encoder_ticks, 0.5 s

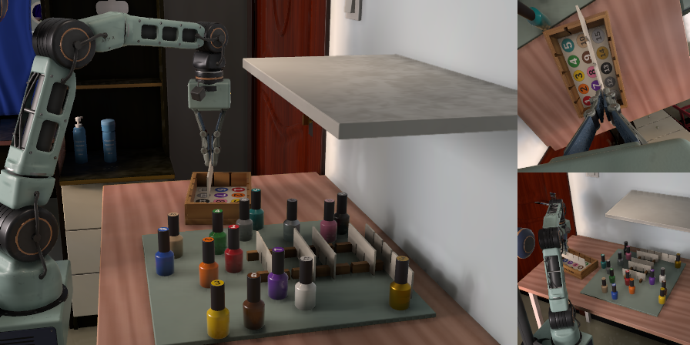R joints -34 15 -2 83 0 83 133, 432 252 111, 0 -1 -100, -98 19 0, 2. Torso joints 68. Base. Camera 231 -1215 536, 20 93 -30, 98 -21 0
1659,2216,2020,2991,2051,2989,3558,2,68,0,0,2048

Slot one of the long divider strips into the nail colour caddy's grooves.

1655,2232,2020,2984,2044,2994,3563,0,69,0,0,2048
